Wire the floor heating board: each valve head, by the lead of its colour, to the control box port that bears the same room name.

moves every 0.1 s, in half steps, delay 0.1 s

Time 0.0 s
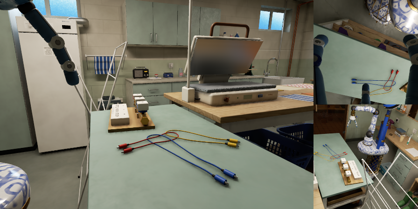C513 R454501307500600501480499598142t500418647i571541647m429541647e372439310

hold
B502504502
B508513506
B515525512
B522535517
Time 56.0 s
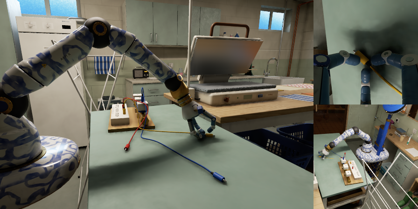C513 R550569423551585486418553523020t500482632i515509633m484509633e453473408

Rt500504501i495497500m505497500
Rt500499501i495497500m504497500
R500502500i495497500m504497500
Rt500498500i499500500m505497500
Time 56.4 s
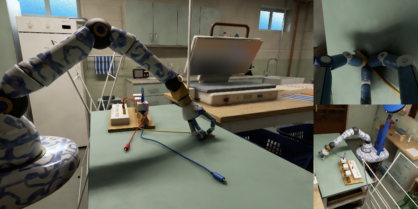C513 R550570423551585486418553523010t500485633i510506633m490506633e453473408

Rt500503499i497499497m503499498
Rt500505497i495498495m504498496
hold
Rt500503499i496497497
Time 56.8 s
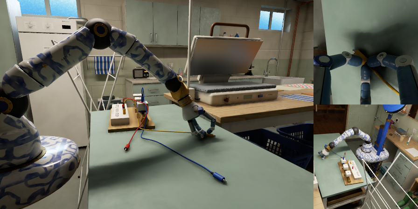C513 R550570423551585486418553523008t500486631i509505632m491505633e453473408

hold
Rm505498497
hold
hold
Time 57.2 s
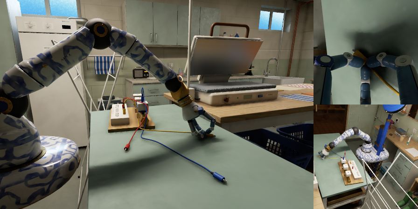C513 R550570423551585486418553523007t500487631i509505632m490505633e453473408

hold
hold
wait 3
R500490500503502499500t500500501i495498497m505499496
R497476501
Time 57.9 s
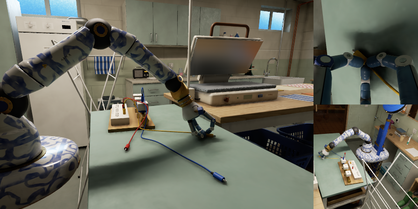C513 R550570423551585486419553523007t500487631i509505632m491505632e453473408

R492452506506504500500t500501500i494498496m506499495e481474494
R486432512513510500500t500504498i493497496m506497496
R474418521526518498500i493497495m507497496
R465410529536526499500t500504498i492496495m507496495
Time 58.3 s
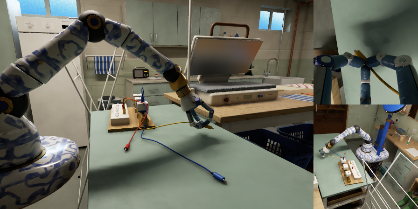C513 R547556426552585491422551535005t500488631i509504632m491505632e447465405

R458408533540530500500t500504498i491496494m508496494
R454410538542530501500t500504498i490495493m509495493
R454410540543530503500t500505498i490495493m510495493
R452410539542530505500i489496492m511496493
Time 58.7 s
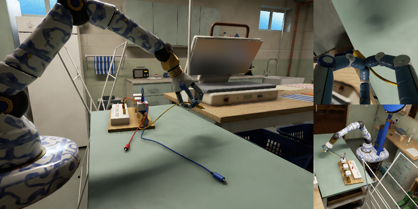C513 R537537434551586506433535565002t500491629i509502632m491503632e436453398

R454412540542530505500t500504499i488496492m512496493
R451414541542530507500m512496492
R449416542543530510500t500504498
R445420547542530512500t500504498i487495491m513495491
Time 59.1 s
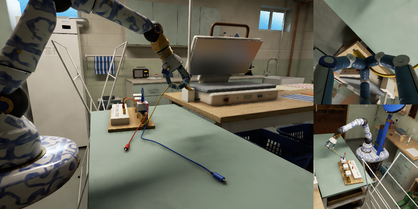C513 R527518443550584521449509586002t500492630i509502633m491503633e425446392

R438434556542528514500
R434446563542528514500
R428462567542528514500
R423476570543528516500t500505497
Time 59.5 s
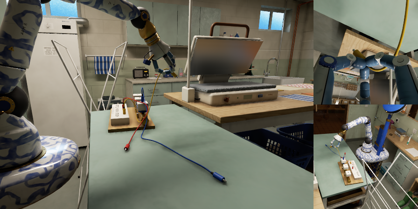C513 R510505459548579537472473592001t500492630i509502633m491502633e416442388

R420490571543528518500
R420498571540526519500
R420502571539524521500i486495490
R420504573541524522500t500504498i488496492m512496492
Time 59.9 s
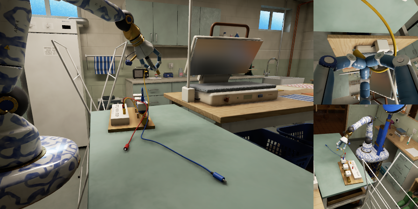C513 R495504472546574549493448585001t500492630i509502633m491503633e408440386

R420512571541524522500i487495491m513495491
R425526568541522524500t500505497i486495490
R440550554538518525500m513495490
R458570539536516524500
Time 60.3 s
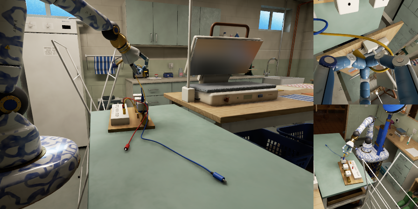C513 R479510487544565562518426565001t500492630i508502634m491502633e406440387

R476574522527514519500
R491566510517510512500
R497546503510506507500t500504498i488496492m512496492
R500526500507502504500t500503499i489497493m510497493
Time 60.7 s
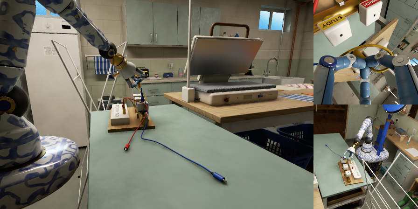C513 R476524489543560567531420551001t500492630i508502634m491502633e413441389

R497512501
R500504500
Rt500503498m511496493
hold
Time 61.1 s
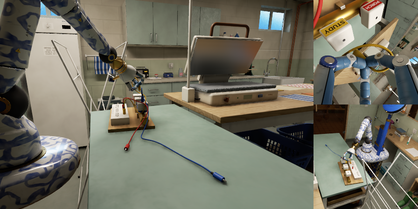C513 R476525490543559568532420550001t500492631i508502634m491503634e416442388

R500500500
R499508502497500501500
R499518502495500503500i489496492
R501524503494500504500
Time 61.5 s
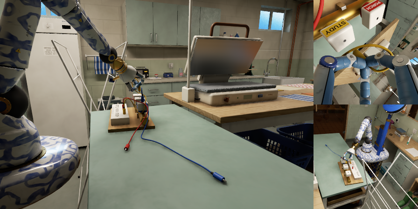C513 R476527490542561567532421552001t500492631i508502634m492503634e416442390

R502524501494500504500
R500520500495500503500
R500512500496500501500
R500504500497500501500
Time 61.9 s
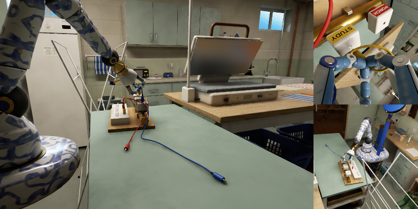C513 R476532490541564565534423555001t500492631i508502634m492503634e417443392

hold
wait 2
R500502500
R498504499
R498508499
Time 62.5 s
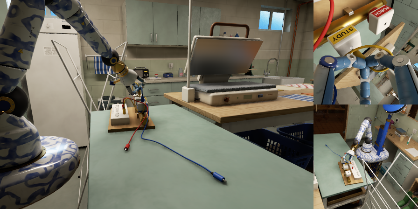C513 R476532490540565565534424555001t500492631i508502634m492503634e417443393

R502508501
R504506501
R503504503
R503504503t500504498i488496492m511496492
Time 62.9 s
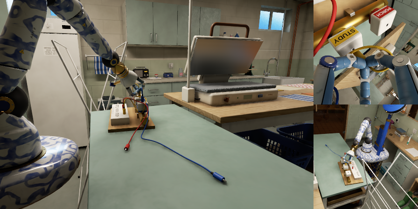C513 R476534490540565565534424555001t500492631i508502634m492503634e418444393

R504508501i487495491m512495491
R500512500t500505497i486495490m513495490
R500514500t500505497i486494489m514494489
R500518500
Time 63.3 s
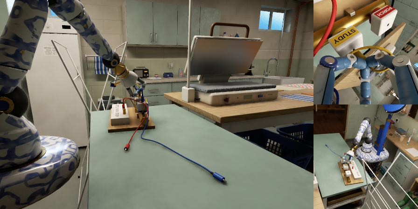C513 R477534490540564565534424555001t500493630i508503634m492503634e419444394

R500520500
R501522503
R501524503
R500522500
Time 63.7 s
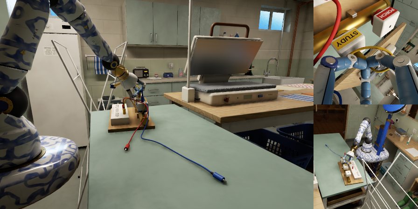C513 R477536490541564565534423554001t500494630i508504634m492505634e420445394

R501526503
R501500503
hold
hold
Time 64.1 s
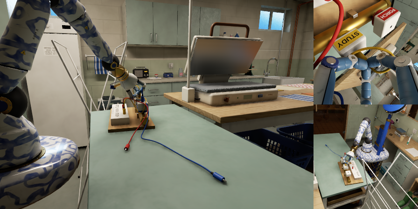C513 R477536490540565565534424555001t500494630i508504634m492504633e420445394

hold
R501504503
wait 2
R501498503
R501494503
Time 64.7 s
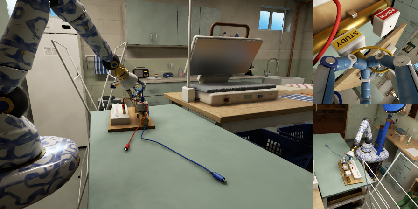C513 R477536490540565565534424555001t500493630i508503634m492504634e420444394

hold
hold
R500498500
R500496500t500504498i488495491m512495491
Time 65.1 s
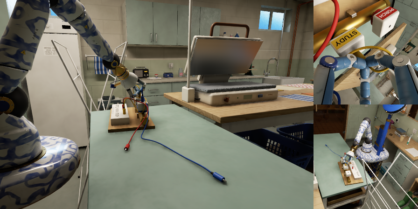C513 R477536490540565565534424555001t500492630i508502634m492503634e419444394

R499496497t500500499i494499495m505499495
R499494497t500495502i501503498m499503498
Rt500494502i503505499m497505499
Ri504506499m496505499
Ri504505500
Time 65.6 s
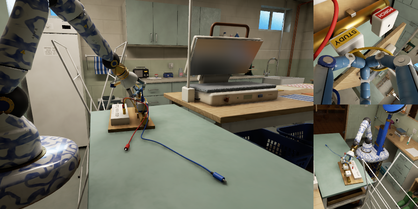C513 R477535490540565565534424555006t500488632i509504632m490505632e419444393

Ri503504500m498501500
Ri503503501m500500501
R499498497t500496501i505504501m498501501
R491494489t500493500i508506501m496502500
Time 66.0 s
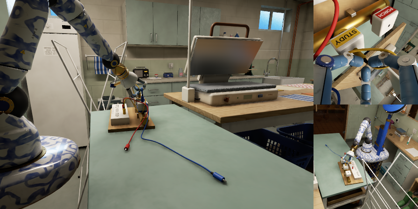C513 R477535490540565565534424555013t500486633i513507632m488507633e419444393

R483484476t500492500i508506501
R472464457496500501500t500494500i507505501m497502500
R465446445491498501500t500499500
R473442447484496503500t500502500i499498500
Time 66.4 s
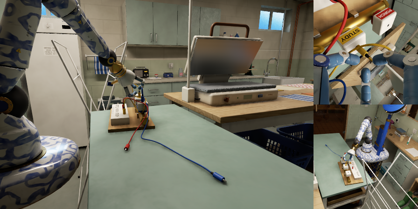C513 R472529483540566564534425557027t500478633i520513633m484509632e409440386

R488448452479498506500i497497500
R498452455475498507500i496497500
R501456446470498507500
R505464420462496509500
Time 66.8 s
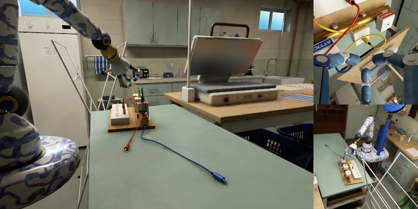C513 R469518473536576554534435568023t500481633i518510633m484510633e400438379

R508474396456494511500
R510484385454492512500
R510494385453492514500
R511502388453492514500
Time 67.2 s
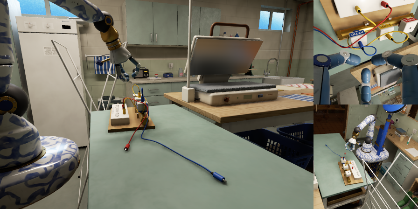C513 R470514451527591530534461586023t500481633i517510633m484510633e397438375

R509512387453492516500
R508526389453492516500
R510542398454492519500
R509562406454490519500
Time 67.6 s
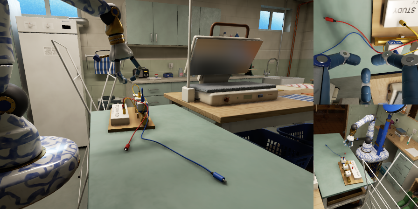C513 R472518426516599501530495595023t500481633i517510633m484510633e401438376

R508578416454490519500
R507588427453490521500
R508594437455492521500e568522564
R506598447460492521500
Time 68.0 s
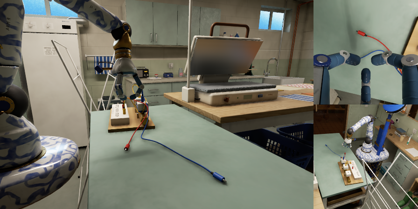C513 R473535408502595470521529593023t500481633i517510633m484510633e413441386

R502592461465492516500
R502580473475494513500
R500562485485496508500
R500540494
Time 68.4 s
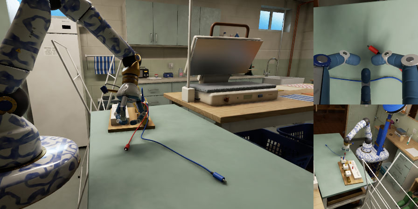C513 R473553400493586449511551585023t500481633i517510633m484510633e425448398

R501522498498500499500
R500510500
hold
hold
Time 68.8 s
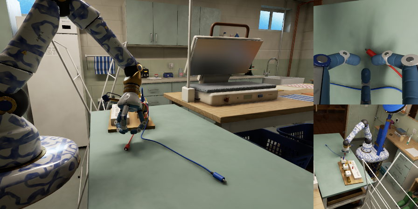C513 R473558400493585447511553584023t500481633i517510633m484510633e427449400

R500508500500498500500
R499520502500496500500
R499534502500494500500
R499542502500494500500
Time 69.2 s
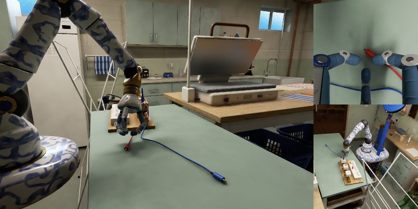C513 R473561400494585447509553584023t500481633i517510633m484510633e428451401

R499540502500494500500
R501530503
R500520500
R500512500
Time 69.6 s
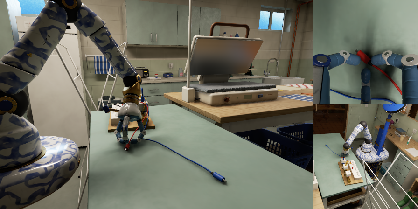C513 R473569400496585447507553584023t500481633i517510633m484510633e431453405

R500506500
hold
hold
Rt500504500i496498500m504497500
R498502499500502500500
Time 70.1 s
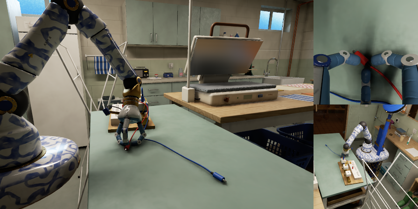C513 R473570400496585447507553585022t500481633i517509632m484510633e432454405

Rt500504500i496498500m504497500
Rt500499500i496498500m505497500
Ri496498500m505498500
Ri496498500m505498500
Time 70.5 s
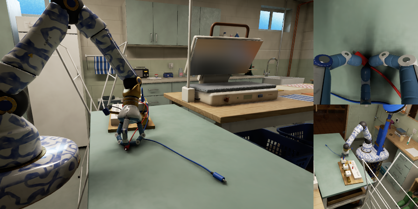C513 R473570400495585447507553584013t500483632i512507633m489506633e432454405

Ri496498500m500500499
Ri499500500m501499499
Rt500504498i496498496m505497496
hold
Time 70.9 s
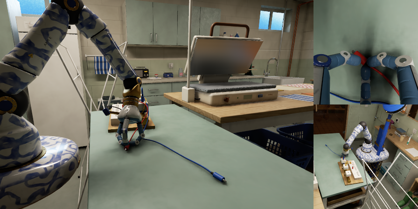C513 R473570400496585447507553584011t500482632i510506633m490505633e432454405

Ri496497496
Rm506498497
Ri495498497
Ri494498496m506498496
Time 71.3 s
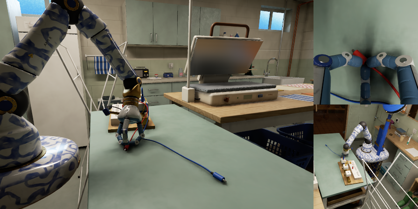C513 R473570400496585447507553584008t500485630i510505632m491504632e432454405

Rt500502500i493497496m507498496
Ri492497495m508498495
Rt500502500
hold
Ri491497494
Rm509498494
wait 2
R500490500
R499476502
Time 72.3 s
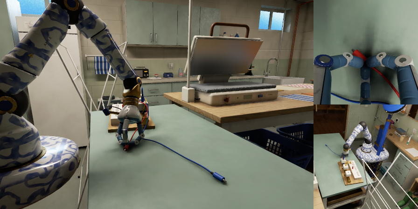C513 R473570400495585447507553584006t500487630i509504632m491504633e431453405

R499452510504502495500t500503499i492496495m509496494
R498432520506506489500
R493416534509512480500i491496494
R494408546514518471500t500504499i490495493m511495493
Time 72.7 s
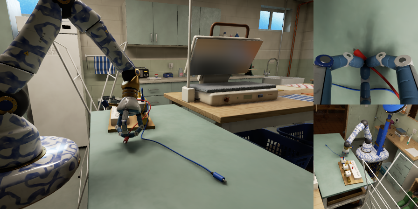C513 R473558403499587450513550586005t500488630i509504633m492503633e423447398

R492406556519520468500t500505498i488495492m512495491
R492408563521520469500i488496492m512496491
R491410566521520469500t500503499i487496492m513496491
R492412569521522469500t500503499
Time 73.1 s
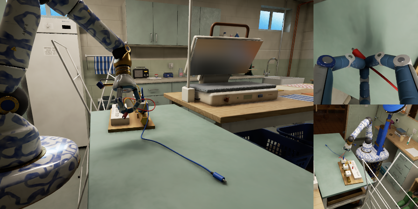C513 R472538416514591462535532588002t500490629i509502632m492502633e410441390

R491420575522522469500i487496491
R491428581524522470500t500504499m513495491
R490438589524520470500t500504498m514495490
R490448596526520471500
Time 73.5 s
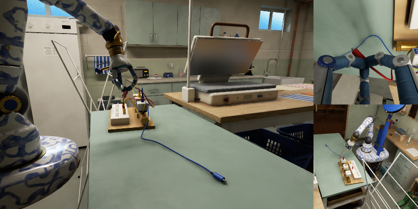C513 R470520436532591475556503583001t500491630i509502633m492502633e405440387

R488458603528520473500t500504498i486495491
R487466605529520474500
R487472607531520474500
R487474607531518474500
